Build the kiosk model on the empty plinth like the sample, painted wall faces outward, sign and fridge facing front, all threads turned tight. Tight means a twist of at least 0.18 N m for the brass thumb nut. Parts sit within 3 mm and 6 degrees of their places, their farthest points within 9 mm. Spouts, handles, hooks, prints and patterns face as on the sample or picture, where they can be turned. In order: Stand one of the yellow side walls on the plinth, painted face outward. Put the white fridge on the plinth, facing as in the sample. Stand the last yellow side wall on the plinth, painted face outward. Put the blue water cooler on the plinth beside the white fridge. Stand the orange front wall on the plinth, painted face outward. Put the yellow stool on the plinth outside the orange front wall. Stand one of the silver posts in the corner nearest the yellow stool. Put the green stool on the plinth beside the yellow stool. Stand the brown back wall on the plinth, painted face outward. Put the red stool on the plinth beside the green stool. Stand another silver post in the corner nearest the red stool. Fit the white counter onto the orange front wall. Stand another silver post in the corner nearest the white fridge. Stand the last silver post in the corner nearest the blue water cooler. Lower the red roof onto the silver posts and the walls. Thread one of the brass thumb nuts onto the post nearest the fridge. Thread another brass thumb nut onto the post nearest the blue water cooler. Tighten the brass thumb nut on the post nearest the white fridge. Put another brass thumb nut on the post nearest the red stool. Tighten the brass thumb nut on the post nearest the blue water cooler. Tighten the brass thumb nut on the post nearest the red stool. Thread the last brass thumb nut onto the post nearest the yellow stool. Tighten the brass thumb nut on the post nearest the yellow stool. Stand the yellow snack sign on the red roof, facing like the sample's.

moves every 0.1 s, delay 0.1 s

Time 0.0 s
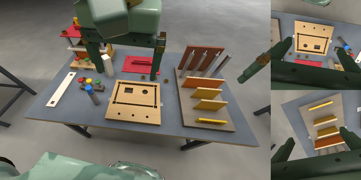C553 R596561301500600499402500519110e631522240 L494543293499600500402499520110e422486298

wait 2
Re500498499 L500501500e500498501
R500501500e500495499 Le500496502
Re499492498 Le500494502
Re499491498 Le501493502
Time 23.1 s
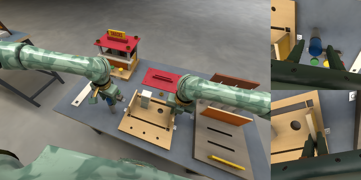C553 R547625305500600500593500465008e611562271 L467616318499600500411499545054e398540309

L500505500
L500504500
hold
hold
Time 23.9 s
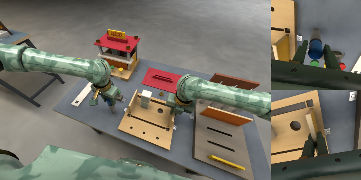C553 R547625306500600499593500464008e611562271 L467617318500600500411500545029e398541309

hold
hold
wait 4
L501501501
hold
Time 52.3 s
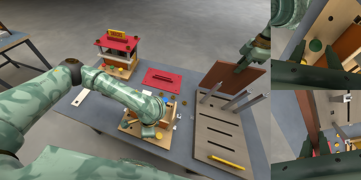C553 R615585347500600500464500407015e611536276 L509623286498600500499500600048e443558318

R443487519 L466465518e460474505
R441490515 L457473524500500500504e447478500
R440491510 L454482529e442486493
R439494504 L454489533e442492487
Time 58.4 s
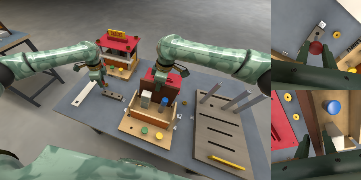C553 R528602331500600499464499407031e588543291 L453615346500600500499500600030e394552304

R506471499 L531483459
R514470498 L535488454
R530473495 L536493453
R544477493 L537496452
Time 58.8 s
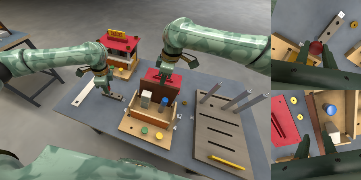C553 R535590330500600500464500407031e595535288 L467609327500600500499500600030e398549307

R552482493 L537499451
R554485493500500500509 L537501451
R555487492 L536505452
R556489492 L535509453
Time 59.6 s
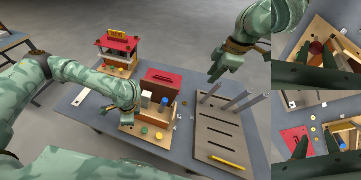C553 R586579324499600500464500407040e622532263 L493620292500600500499500600030e425557317

R556495492 L502512497
R556498493 L500504499
R557500493
R556504492
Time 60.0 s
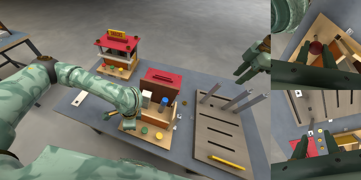C553 R608578321499600500464500407040e629533252 L494622291500600500499500600030e426560316

R550511493
R541518494
R526525496
R513530498
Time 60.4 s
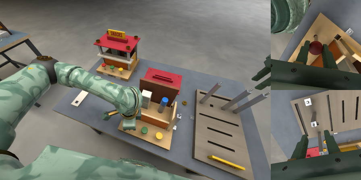C553 R627587319499600500464500407040e631538246 L494622291500600500499500600030e426560316

R503532500
R500531500
R499526500
R499520500
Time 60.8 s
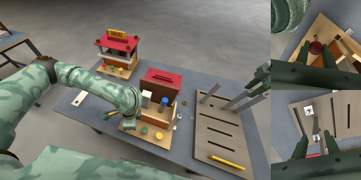C553 R627600319499600500464500407040e631543246 L494622291500600500499500600030e426560316

R499511499500499500500
hold
hold
R500499500
R500500500 L500500499
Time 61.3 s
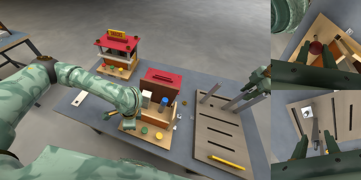C553 R627602319499600500465500406040e631544246 L494622291500600500499500600030e426560316

R499502500 L500501499499500501500
R499504500 L500502499
R500505500 L501503499
R500505500 L500504499
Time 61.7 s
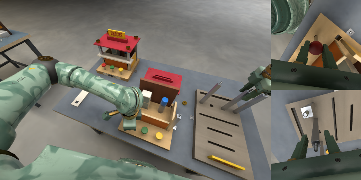C553 R627604319499600500465500406040e631545246 L494623291499600499499501600030e426560316

R500505499 L500505500
R500505499500501500500 L500505500
R500505499 L499505500
R500504500 L500504500
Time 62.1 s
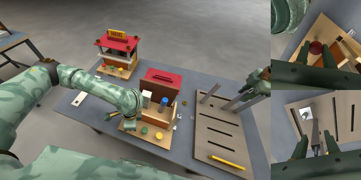C553 R627606319499600500464500407040e631546246 L494626291499600499499501600030e426562315

R500502500 L500504500
R499500500500500500460 L500504499
L499505500
L499505500
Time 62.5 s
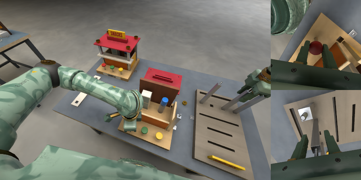C553 R627607319499600500464500407015e631546246 L494628291500600499499501600030e426564315

R500500499 L500504500
L500504500
hold
hold
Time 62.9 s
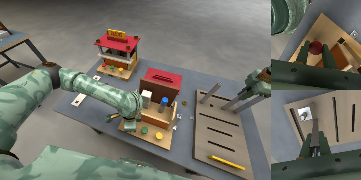C553 R627607319499600500464500407016e631546246 L494629291499600499499501600030e426565314

R500489500 L499500500500500500518
R500478500
R497469499 L500500499
R491464497 L500498499e499502499
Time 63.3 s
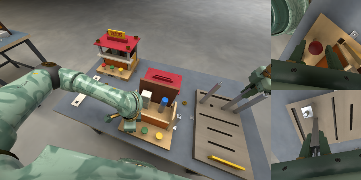C553 R626597318499600500464500407016e631543246 L494630291499600499499501600048e426565314

R478463493 L498489499500499500500
R465464489 L494480500500498500500
R456468486 L481477502500495500500
R450472485 L466478504500491500500
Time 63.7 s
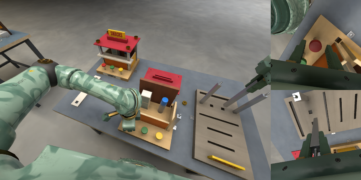C553 R613584315500600500464500407016e632537244 L490623292499600499495501600048e422560315

R445477486 L453483508500487500500
R444480487 L446488512500484500500
R444483488 L444491516500482500500
R443485488e490483520 L445493519500482501524
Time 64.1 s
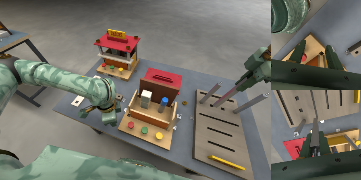C553 R587574308500600500464500407016e630531249 L465616298501600499469501595048e396552306

R442487489 L446495524500481501500
R442489491 L448497528500481501500
R441490492 L451498533500481500500
R441491493 L454499537500481500500
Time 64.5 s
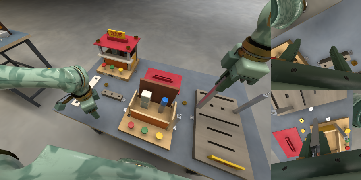C553 R565570305500600500464500407016e622524261 L446615309501600498446502584072e377546289

R441493494 L458500541501481501500
R441495495 L462501544501481501500
R440496497 L466503547500481501500
R440497498 L470505550501481501500
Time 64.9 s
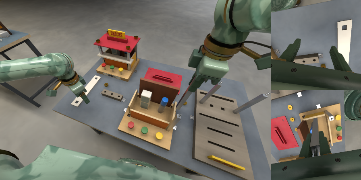C553 R536568303501600499464499407016e607516277 L427616332500600498421501562072e374544284

R440499500 L474508553501482501500
R440502501e450497528 L478511552501483500500
R440505502 L483517549501485500500
R440508503500499501500 L488523542501488501500
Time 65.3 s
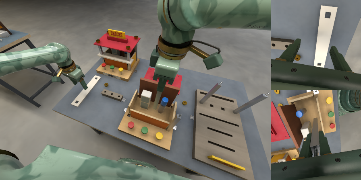C553 R514569303501600499464499407016e584513289 L418621351501600498410502543072e380547292

R442513504 L493524528501493501500
R445519505 L498521513501496501500
R453525504 L501512504
R463532503
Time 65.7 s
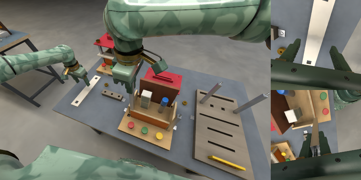C553 R491577305501600499465499406016e562518294 L416630359500600499406501535072e386552297

R478538502e479531506
R491540501 L502499500
R502534502
R508526503
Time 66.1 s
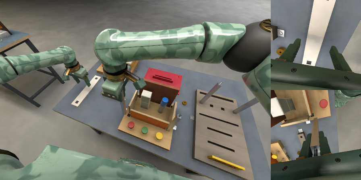C553 R486595307500600499465499406016e557530297 L417630359500600499407500536072e386552298

R511520504
R512515505
R507508503
hold
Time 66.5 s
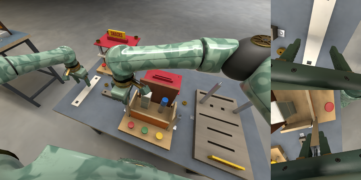C553 R489600309500600499465499406016e561535297 L417630359500600499407500536072e386552298

hold
R500499499
hold
R501501500 L500502500
R501502499 L500504500
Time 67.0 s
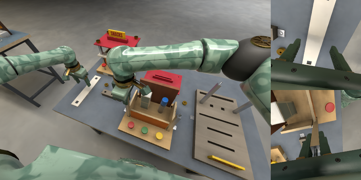C553 R490600309500600499465499406016e561536297 L417630359500600499407500536072e386552298

R500503499501501500500 L500505499
R500503499 L500505499
R500504499500500500500 L500505499
R500504500 L500505500
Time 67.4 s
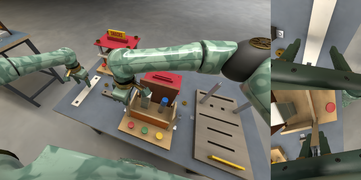C553 R490602309500600500464500407016e561537297 L417633359500600499407500536072e387553298

R500504500 L500505500
R500504500 L500504500
R500505499 L500505499
R500506499 L500505499
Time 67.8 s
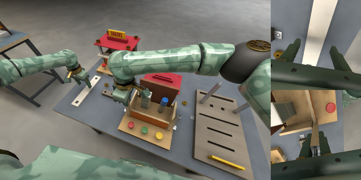C553 R490604309500600500464500407016e561538297 L417635359500600499407500536072e388554298

R500506500 L501505500
R500506500 L501505500
R501506500 L500505500
R501506500 L499505500
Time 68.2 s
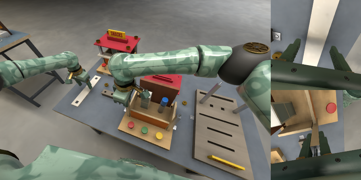C553 R490606309500600500464500407016e561539297 L417637359500600499407500536072e388555299

R500506500 L500505500
R500506500 L500505500
L500505500
L500505499
